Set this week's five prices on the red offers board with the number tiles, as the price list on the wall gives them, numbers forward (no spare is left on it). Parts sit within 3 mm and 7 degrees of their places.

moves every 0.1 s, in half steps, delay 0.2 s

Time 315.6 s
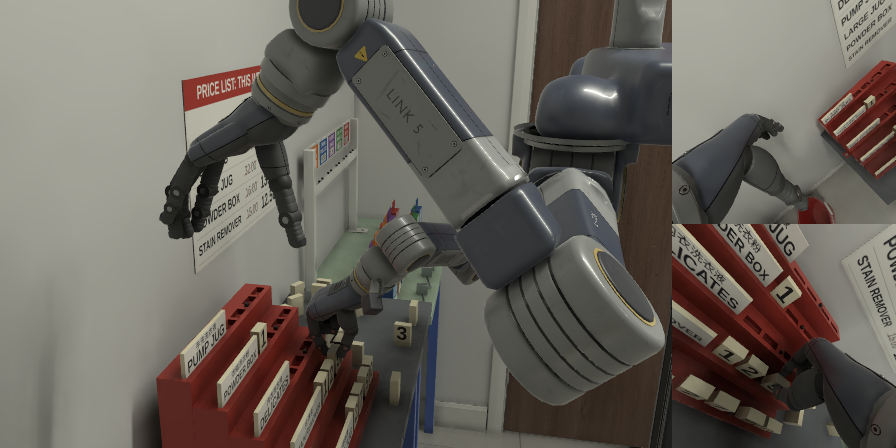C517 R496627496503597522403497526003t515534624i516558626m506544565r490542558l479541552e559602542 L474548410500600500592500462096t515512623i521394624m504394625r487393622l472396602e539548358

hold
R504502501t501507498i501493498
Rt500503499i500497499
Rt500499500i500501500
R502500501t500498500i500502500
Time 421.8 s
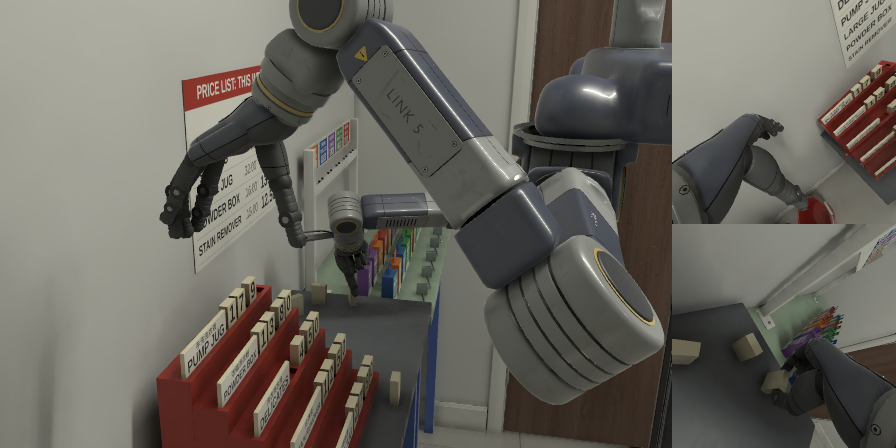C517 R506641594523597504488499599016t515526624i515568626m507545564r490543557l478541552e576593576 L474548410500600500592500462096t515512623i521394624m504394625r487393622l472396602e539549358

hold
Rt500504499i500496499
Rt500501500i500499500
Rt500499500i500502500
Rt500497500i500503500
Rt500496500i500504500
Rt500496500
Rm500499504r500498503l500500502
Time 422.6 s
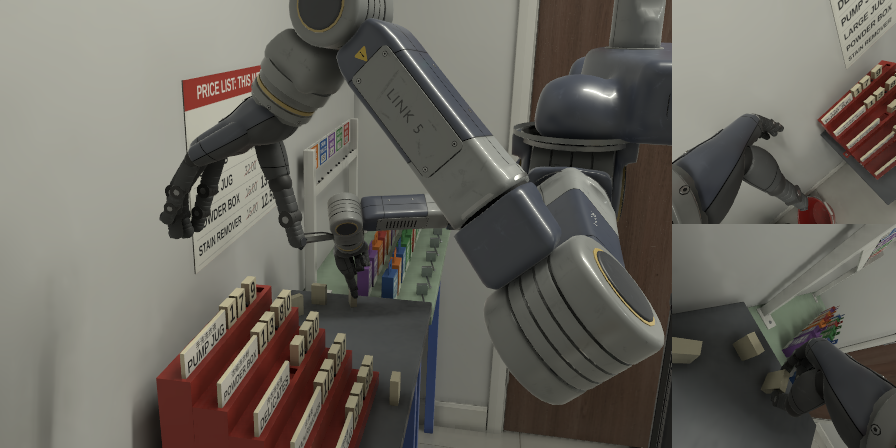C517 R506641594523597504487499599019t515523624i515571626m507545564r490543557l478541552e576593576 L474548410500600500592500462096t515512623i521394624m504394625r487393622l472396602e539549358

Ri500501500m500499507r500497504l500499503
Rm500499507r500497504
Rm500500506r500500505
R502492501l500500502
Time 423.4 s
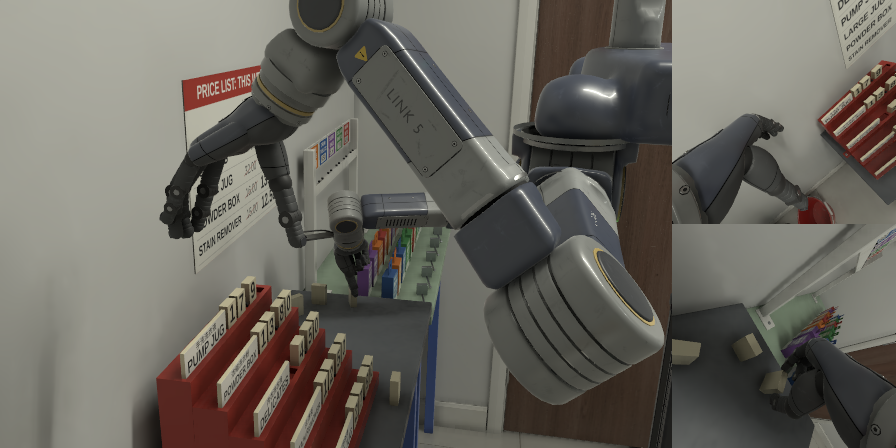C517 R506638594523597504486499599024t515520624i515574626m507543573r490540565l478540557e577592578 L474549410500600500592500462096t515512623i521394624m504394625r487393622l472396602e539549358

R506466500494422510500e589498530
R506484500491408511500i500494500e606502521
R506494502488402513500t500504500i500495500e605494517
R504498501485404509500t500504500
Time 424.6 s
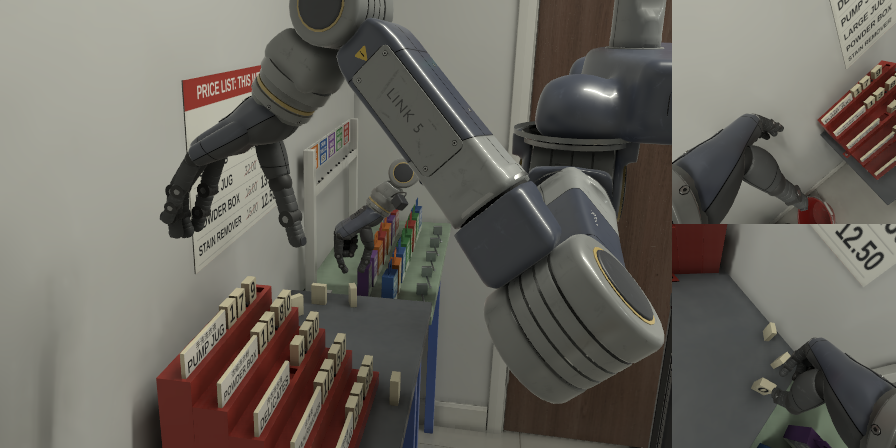C517 R506630595500600500401500490010t515529624i515564626m507543574r490540567l479539560e609583590 L474548410500600500592500462096t515512623i521394624m504394625r487393622l472396602e539549358

hold
R502500501
hold
hold
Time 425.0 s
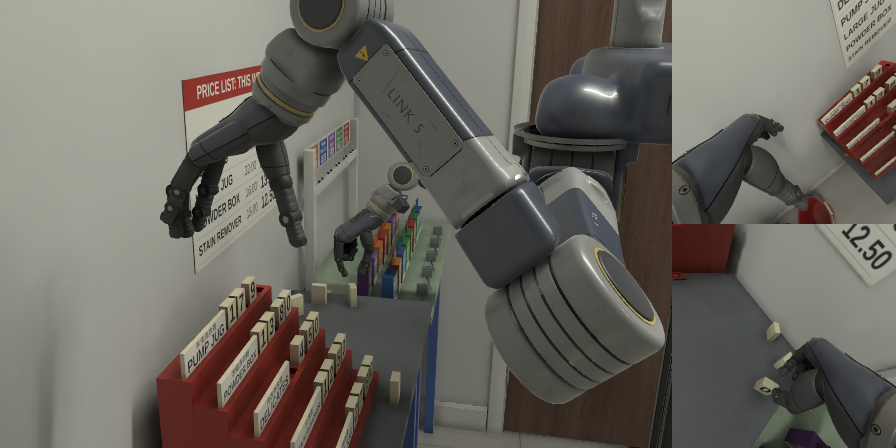C517 R506631595500600499401500487011t515528624i515565626m507543575r490540567l479539560e609584589 L474548410500600500592500462096t515512623i521394624m504394625r487393622l472396602e539549358

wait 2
R503504499
R503512497e500500500
R503524499
R502530501
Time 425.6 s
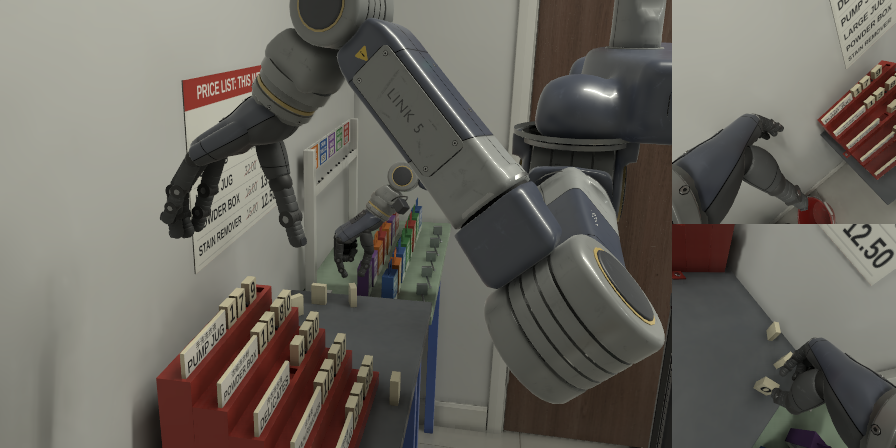C517 R506632594500600499401500487011t515528624i515565626m507543575r490540567l479539560e608584589 L474548410500600500592500462096t515512623i521394624m504394625r487393622l472396602e539549358

R501528498
R501522498t500505500i501495500
R503514499i501494500
R502508501t500505500i501494500
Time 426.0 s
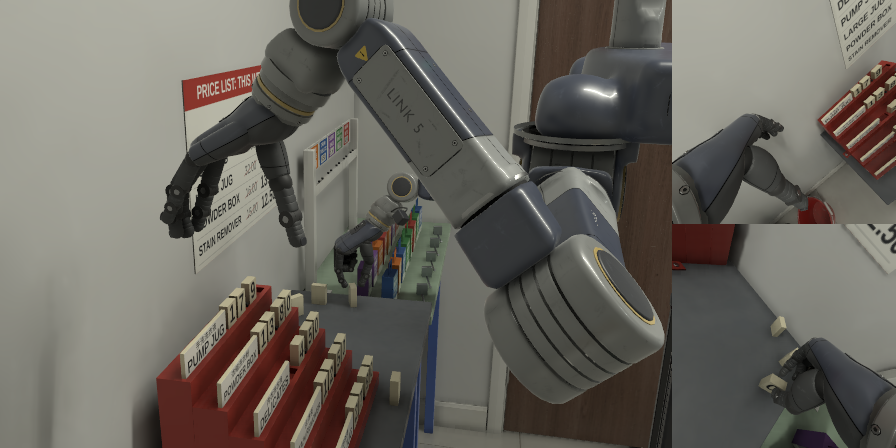C517 R506639594500600499401500488010t515529624i515564626m507543575r490540567l479539560e608586588 L474548410500600500592500462096t515512623i521394624m504394625r487393622l472396602e539549358

R502504501t500505500i501494500
Rt500501499i500498499
R503498499t500505498i500494498m500500498r500500498l500500499
R501496498t501507498i501493497m500500497r500500497l501500497
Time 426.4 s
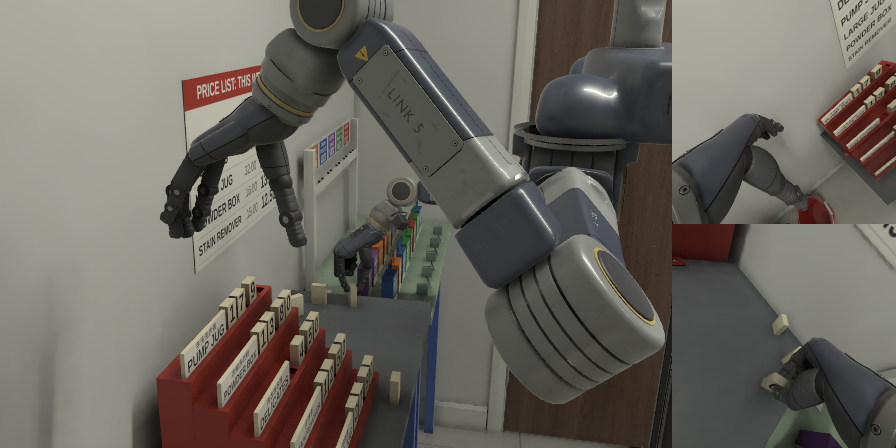C517 R506640594500600499401500487003t515533625i516559626m507543575r490540567l479539560e608587587 L474548410500600500592500462096t515512623i521394624m504394625r487393622l472396602e539549358

R496484488500502500500i501493498
R487468473m500500497r500500497
R473446450498504499500m500500497r500500497l500500497e479480515
R460424428496508500500m500500497e464472520
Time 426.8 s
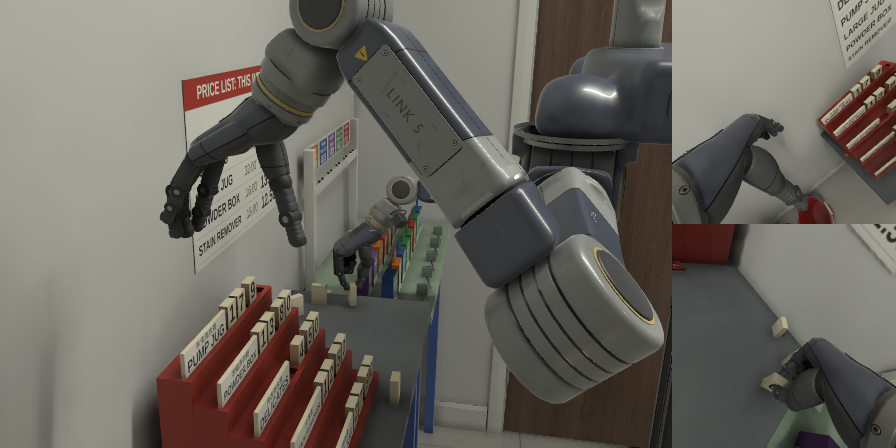C517 R505637591500600499401500488003t515533624i516558625m507543572r490540563l479539557e607586588 L474548410500600500592500462096t515512623i521394624m504394625r487393622l472396602e539549358

R451412407496512500500m500500497r500500497e445470519
R444408393496514500500m500500497r500500497l500501498e426470513
R441406390496516500500e408466508
R441406390495516502500m500500497r500501498l500501498e398458502
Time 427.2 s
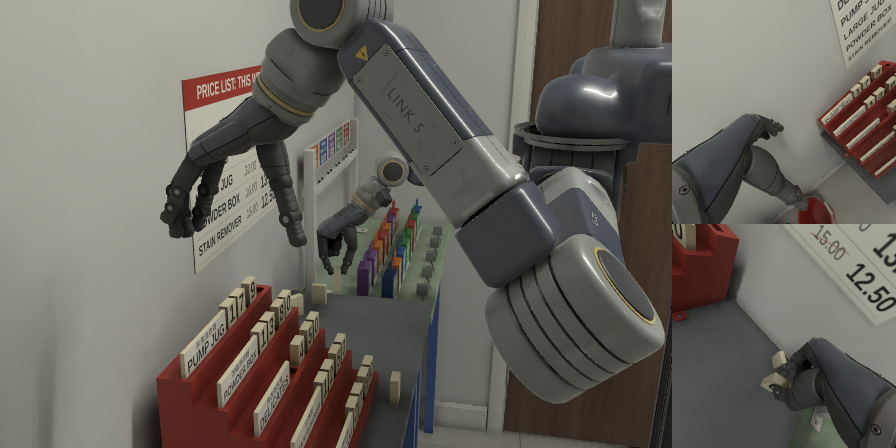C517 R496621575500600497400500495003t515533624i516558626m507544568r490540560l479539555e600581591 L474548410500600500592500462096t515512623i521394624m504394625r487393622l472396602e539549358

R441408390493518501500
R443414391493518501500
R443432389493516501500m500501499r499501499l500501499e389456464
R443454391495516502500e397462452
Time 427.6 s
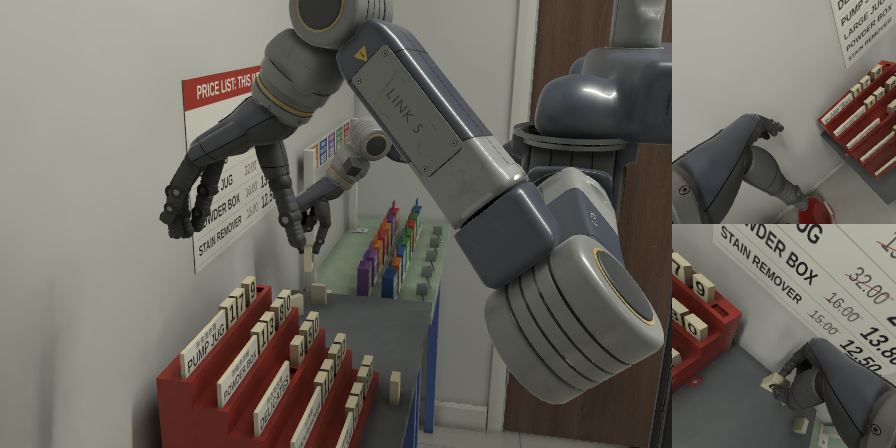C517 R481598547499600492400499509003t515533624i516558626m507544565r490541558l478540553e572570589 L474548410500600500592500462096t515512623i521394624m504394625r487393622l472396602e539549358

R445476396495514502500e407476441
R450492404495512502500e421484438
R462502424497508503500e444490447
R475506449499504504500
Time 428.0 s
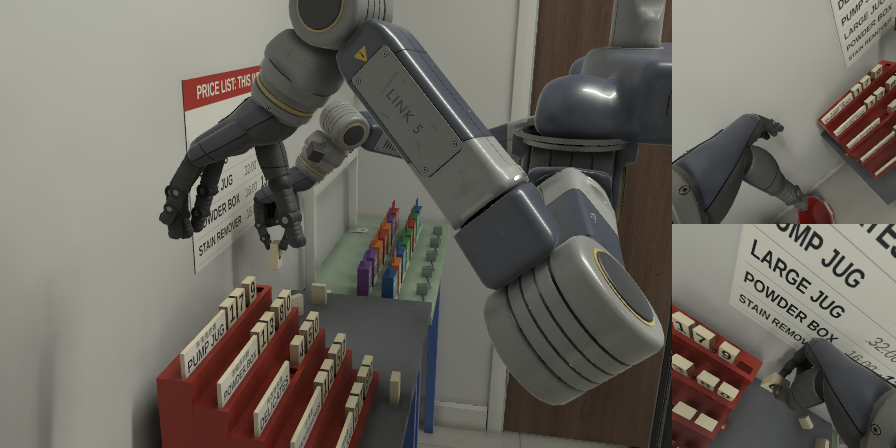C517 R469592526497599489402499519003t515533624i516558626m507545564r490542557l478541552e555564580 L474549410500600500592500462096t515512623i521394624m504394625r487393622l472396602e539549358

R489516474499502502500
R499522493
R503514499
hold
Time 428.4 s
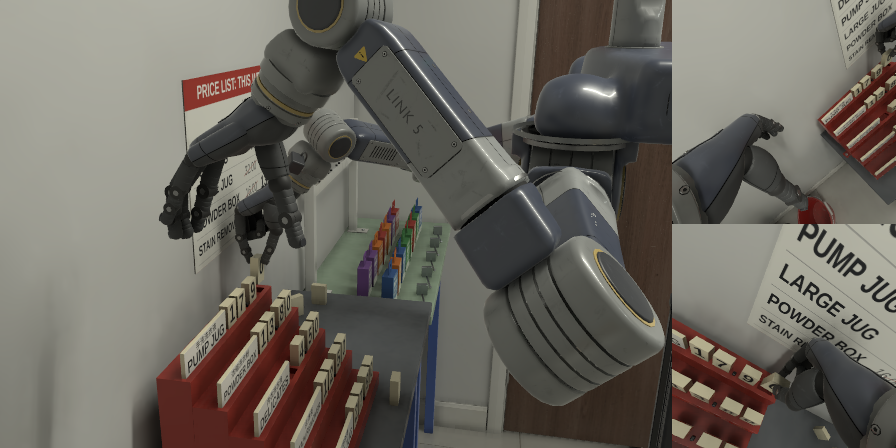C517 R464595516496599488402498522003t515533624i516558626m507545564r490542557l478541552e546564571 L474549410500600500592500462096t515512623i521394624m504394625r487393622l472396602e539549358

hold
hold
hold
hold
hold
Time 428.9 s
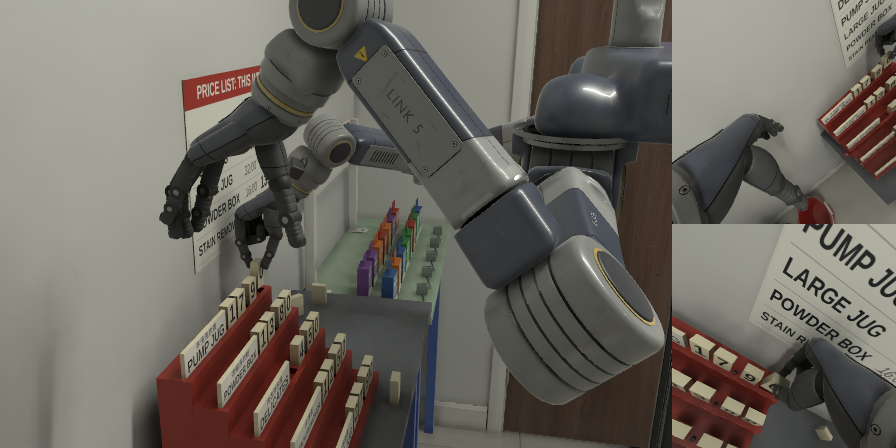C517 R464596516495599488402498522003t515533624i516558626m507545564r490542557l478541552e546565571 L474549410500600500592500462096t515512623i521394624m504394625r487393622l472396602e539549358

R501502503498502499500
R499506502497502497500
R500508500
R502508501
R505504504
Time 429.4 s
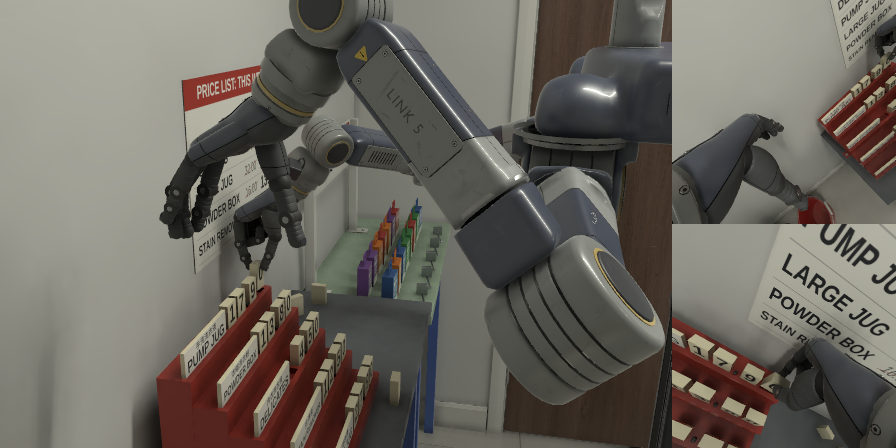C517 R463597516497599487403500523003t515533624i516558626m507545564r490542557l478541552e546565571 L474549410500600500592500462096t515512623i521394624m504394625r487393622l472396602e539549358

R504502506
R502502501507500499500
R500504494516500498500
R500504489517500496500
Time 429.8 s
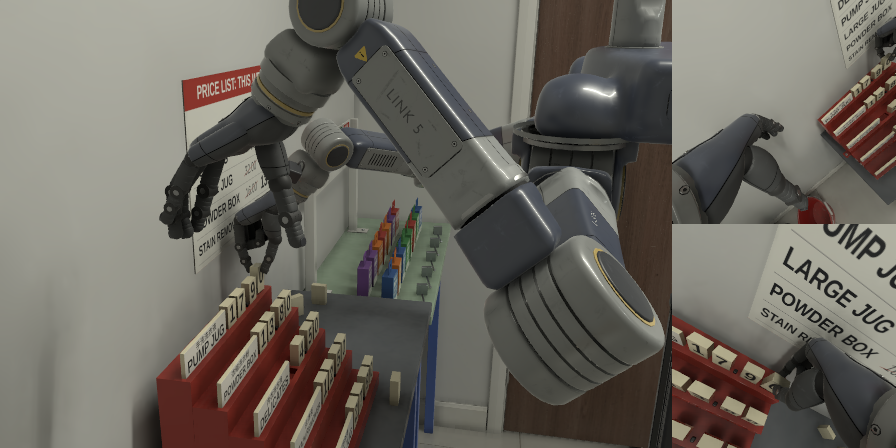C517 R464598516497599488403500523003t515533624i516558626m507545564r490542557l478541552e547566571 L474548410500600500592500462096t515512623i521394624m504394625r487393622l472396602e539549358

R500508494512502496500
R503508497506500500500
R504504500502500501500
hold
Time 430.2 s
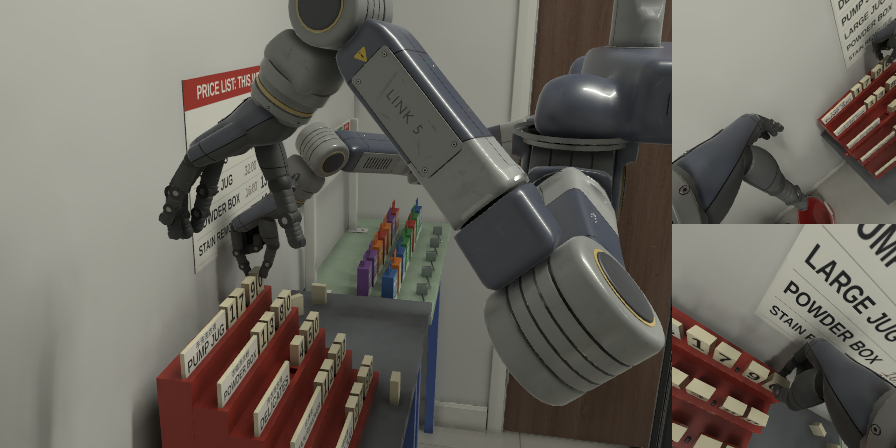C517 R463600515500600498403500523003t515533624i516558626m507545564r490542557l478541552e543563567 L474549410500600500592500462096t515512623i521394624m504394625r487393622l472396602e539549358

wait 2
R502500501t500505498i501495498r500501500
Rt500502500i500498500r500501500
Rt500499500i500501500r500499500
Rt500498500i499502500r500499500
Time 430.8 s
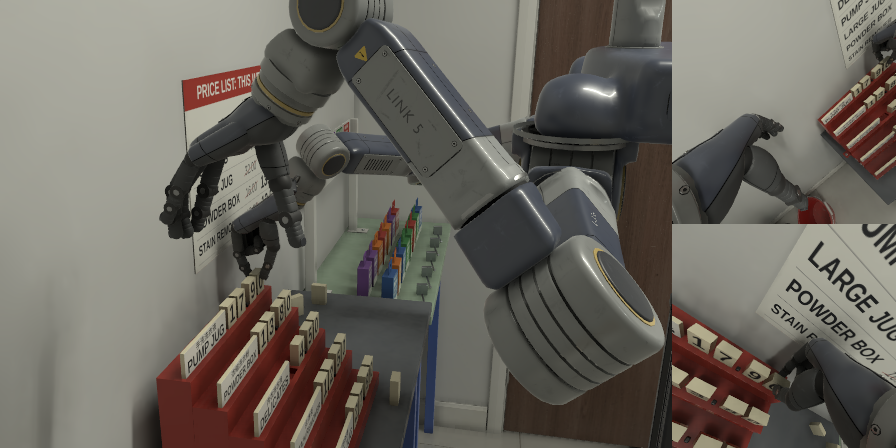C517 R463600515499600499403500523003t515533624i516558625m507545564r490542557l478541552e543564567 L474549410500600500592500461096t515512623i521394624m504394625r487393622l472396602e539549358

R504498501t500497500i499504500
R502494501t500496500i499505500
R502482501t500497500m500500502r500500501l500499501
R505472504500498500500t500499500m500499505r500499504l501498503e498482506
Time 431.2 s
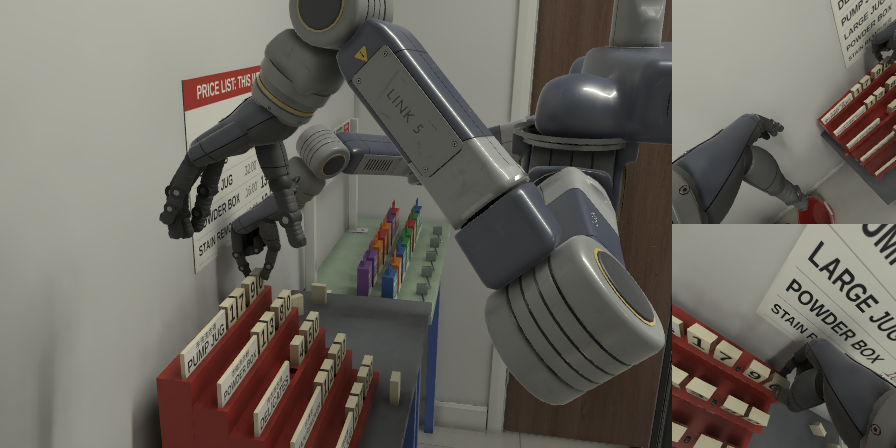C517 R463600515499600499403500523008t515531624i515561626m507545564r490541557l478541552e543563567 L474549410500600500592500462096t515512623i521394624m504394625r487393622l472396602e539549358

R510468519504490501500m499500504l501498503e507480520
R516468541506480500500m499501504l501499505e521486534
R526478569510466502500m499501503r500500502e546496557
R534492593516452504500m500500502r500500502l500500503e570504573
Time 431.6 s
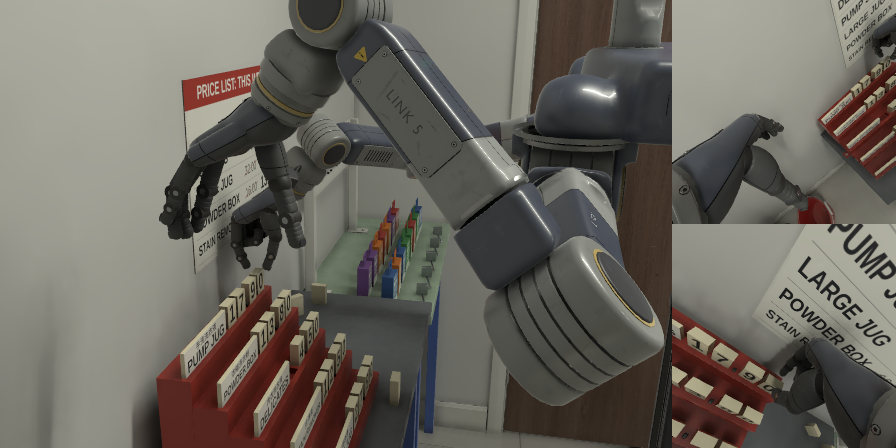C517 R464596516499600500402499520011t515529624i515565626m507544568r490540560l479539554e543560569 L474549410500600500592500462096t515512623i521394624m504394625r487393622l472396602e539549358

R539500611519440506500m500500502r500500502l500500502e593512580
R543500619520434508500m500500502r500500502l500500502e601516571
R542500614519436512500r500500502e603518559
R541500607516438513500m500500502r500500502e596510545
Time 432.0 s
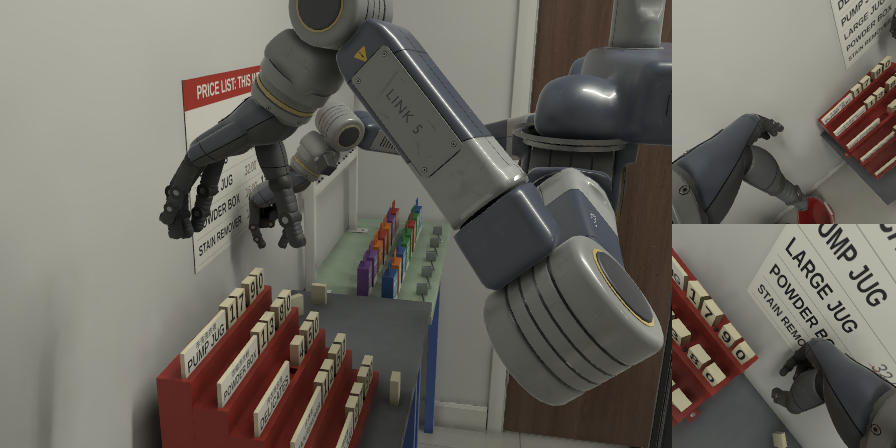C517 R471593539493599512402496479011t515529624i515565626m506544571r490540563l478539558e564562588 L474549410500600500592500461096t515512623i521394624m504394625r487393622l472396602e539549358

R540500604514440514500e586510533
R537500606513440516500m500499501r500500501e572520518
R539506606510440517500m500499501
R538522608508442518500
